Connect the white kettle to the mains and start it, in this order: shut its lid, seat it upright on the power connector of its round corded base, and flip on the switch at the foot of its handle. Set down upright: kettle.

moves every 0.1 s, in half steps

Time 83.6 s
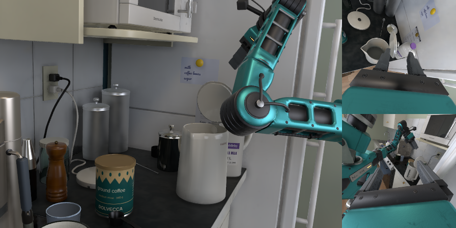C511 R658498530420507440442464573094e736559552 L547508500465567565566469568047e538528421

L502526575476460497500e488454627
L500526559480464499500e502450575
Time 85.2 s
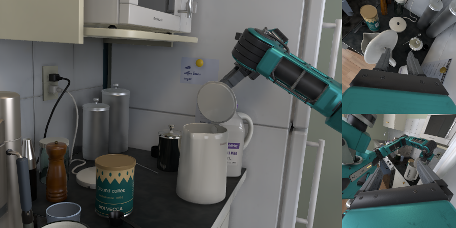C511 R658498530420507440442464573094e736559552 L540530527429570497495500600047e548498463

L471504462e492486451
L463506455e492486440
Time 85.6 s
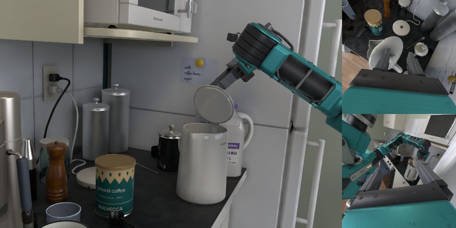C511 R658498530420507440442464573094e736559552 L532531517429570497496500600047e546496451

L462502465e485516458
L469502474
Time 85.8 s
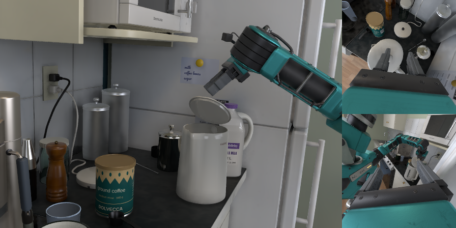C511 R658498530420507440442464573094e736559552 L528531513429571497496500600047e545498446

L484502486
hold
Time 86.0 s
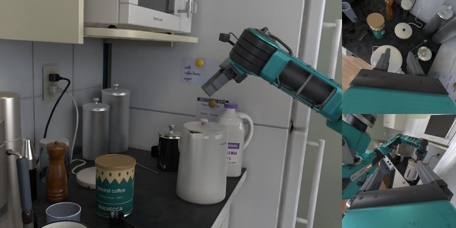C511 R658498530420507440442464573094e736559552 L527532512429571497496500600047e544499444

hold
hold
hold
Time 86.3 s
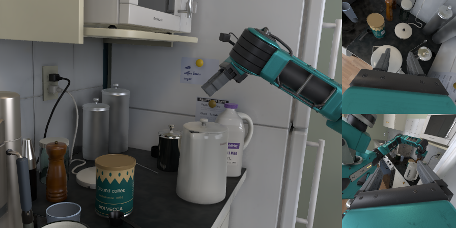C511 R658498530420507440442464573094e736559552 L527532512429570497495500600047e544499444

L506508503502490496500
L511516507505478491500
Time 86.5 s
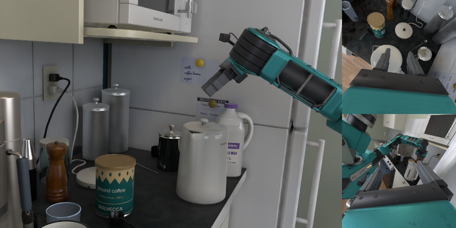C511 R658498530420507440442464573094e736559552 L527532512430571495492499600047e544499445

L516526516508466487500
L522536519510456483500
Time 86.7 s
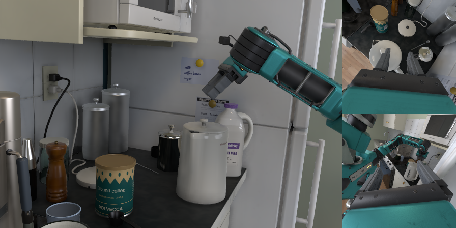C511 R658498530420507440442464573094e736559552 L529535514435575489480497598047e545499450

L527542522511450481500
L529542524511450481500
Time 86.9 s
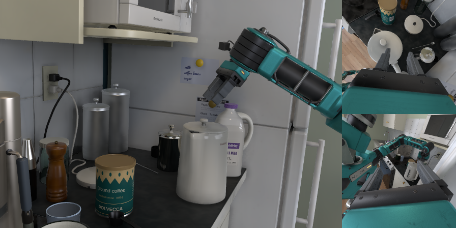C511 R658498530420507440442464573094e736559552 L531538516441579482466495594047e546499456

L527540524511450481500
L527540524513450479500e509508539
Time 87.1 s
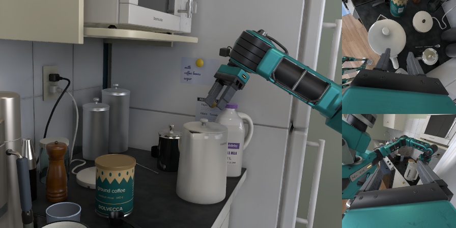C511 R658498530420507440442464573094e736559552 L535544519454585473444495582047e547500461

L529540524512450481500
L529536524510452483500
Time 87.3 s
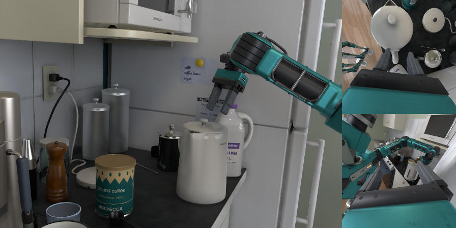C511 R658498530420507440442464573094e736559552 L538548521463588470432496573047e548501466

L521530521510464485500
L514520514507476489500
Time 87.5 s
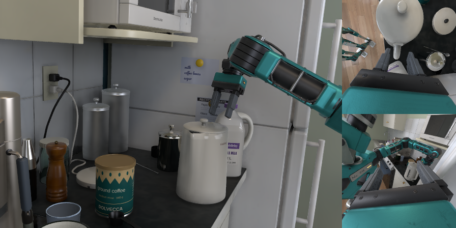C511 R658498530420507440442464573094e736559552 L541551524474591468420498560047e548503468

L507510505503486494500
L502502502
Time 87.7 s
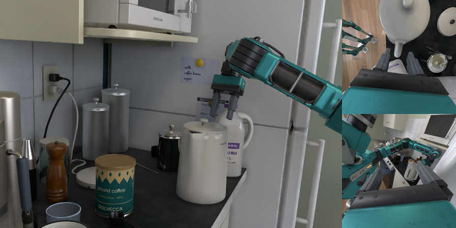C511 R658498530420507440442464573094e736559552 L542553525480593468415500553047e548504469

hold
L500500500
L500502500
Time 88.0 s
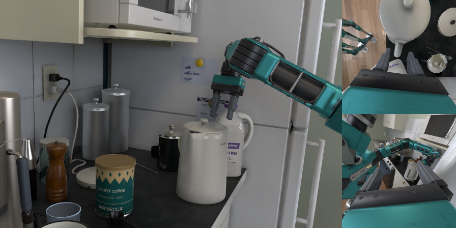C511 R658498530420507440442464573094e736559552 L542553525480593468415500553047e548504469

L498514498
L497532494
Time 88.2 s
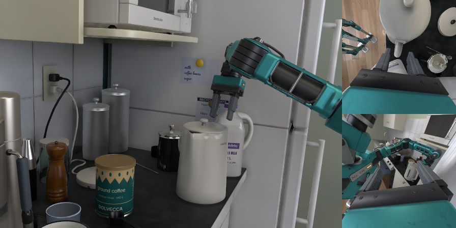C511 R659498530420507440442464573094e736559552 L542554525480593468415500553047e548504469

L493550491
L491560489
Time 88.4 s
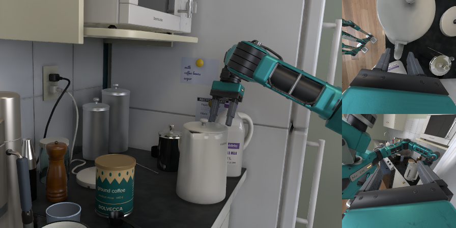C511 R658498530420507440442464573094e736559552 L541560524480593468415500553047e546506468

L494564487
L494562487
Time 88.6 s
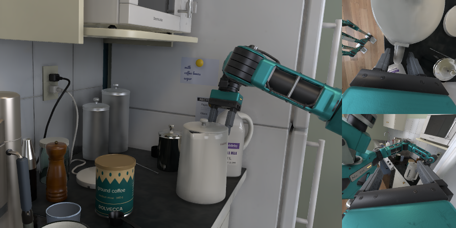C511 R658498530420507440442464573094e736559552 L540567523480593468415500553047e545509467

L493552489
L493540489
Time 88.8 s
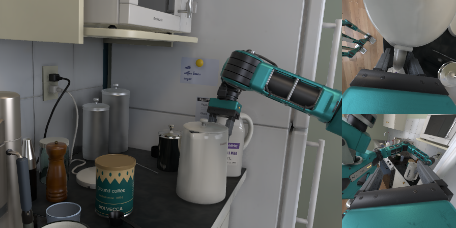C511 R658498530420507440442464573094e736559552 L540573521480593468415500553047e544512466

L495530491500502500500
L495522493
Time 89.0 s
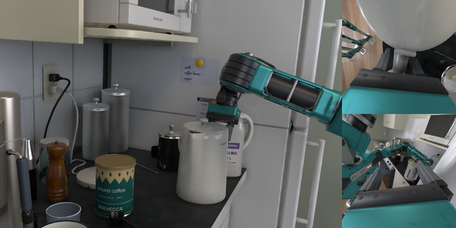C511 R658498530420507440442464573094e736559552 L539577520480593468415500553047e543513466

hold
hold
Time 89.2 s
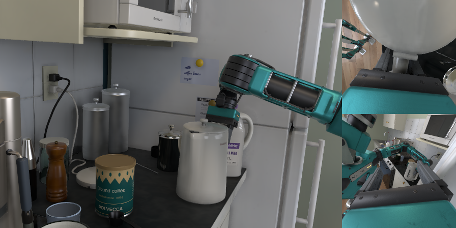C511 R658498530420507440442464573094e736559552 L539578520480593468415500553047e543514465

L500500500500500500460
L500500500500500500460
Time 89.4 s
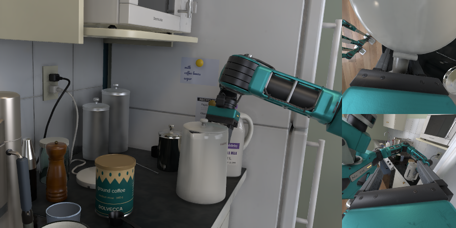C511 R658498530420507440442464573094e736559552 L539578520480593468416500553046e543514465

L500500500500500500460
L500500500500500500463
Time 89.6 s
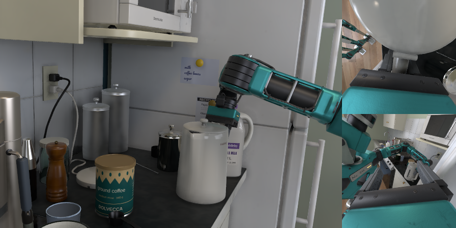C511 R658498530420507440442464573094e736559552 L539578520480593468416500553032e543514465

hold
hold
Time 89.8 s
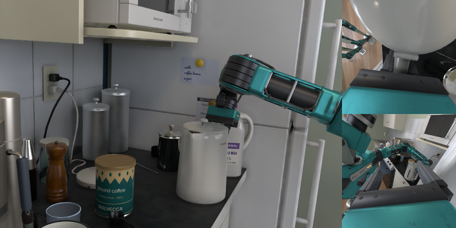C511 R658498530420507440442464573094e736559552 L539578520480593468416500554026e543514465

hold
hold
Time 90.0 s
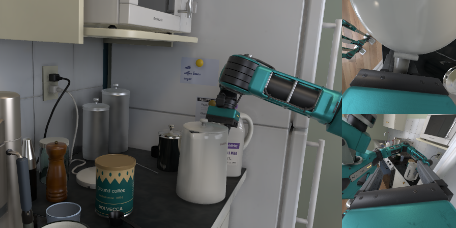C511 R658498530420507440442464573094e736559552 L539578520480593468416500554026e543514465

L498492498
L499480496
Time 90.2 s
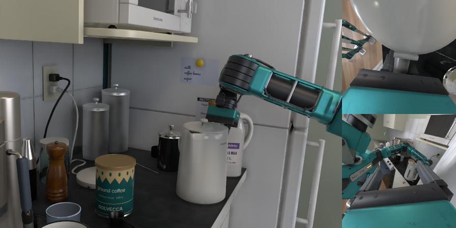C511 R658498530420507440442464573094e736559552 L539578520480593468416500554026e542514465

L497462494
L497448492e507474495
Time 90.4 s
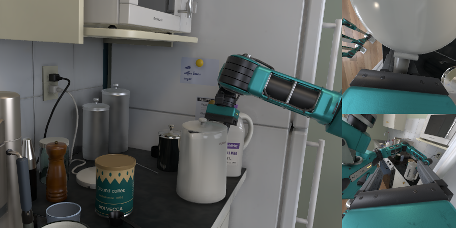C511 R658498530420507440442464573094e736559552 L538576519482594471416501554027e542513463

L497432492491500507500
L497434494
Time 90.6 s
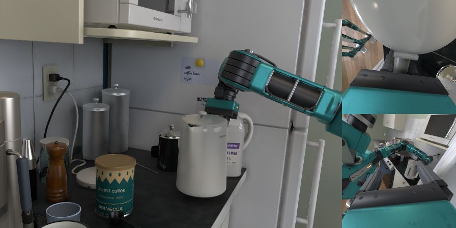C511 R658498530420507440442464573094e736559552 L538569518482593470415501553026e543510462

L499452496
L499470494
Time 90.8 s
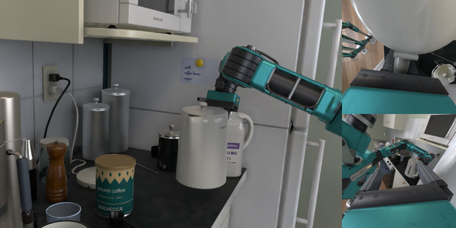C511 R658498530420507440442464573094e736559552 L537565518481593469416500554026e543509461

L499480496
L500488498491500507500
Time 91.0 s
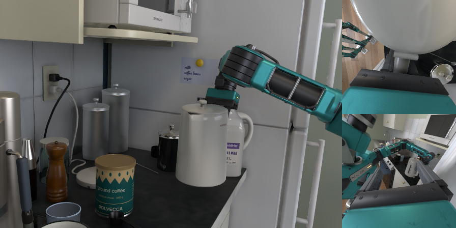C511 R658498530420507440442464573094e736559552 L537563517481593469416500553026e543508461

hold
hold
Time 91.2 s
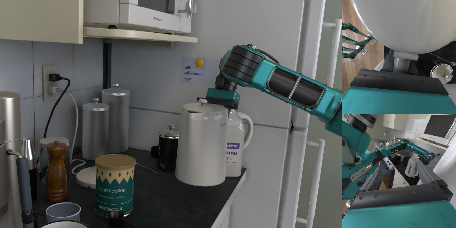C511 R658498530420507440442464573094e736559552 L537563518480593468416500554026e543508461

hold
L502490498491500505500
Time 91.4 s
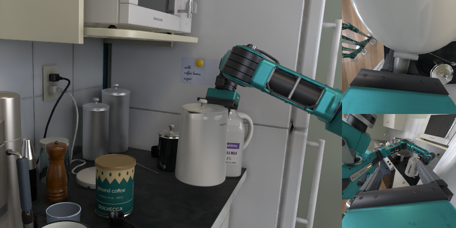C511 R658498530420507440442464573094e736559552 L537563518480593468416500554026e543508461

L498490500491502505500
L488492498493506505500
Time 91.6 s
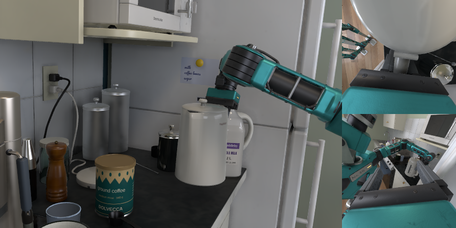C511 R658498530420507440442464573094e736559552 L537563518480592468416500554026e543508462

L474492499493512505500
L462492501493518505500
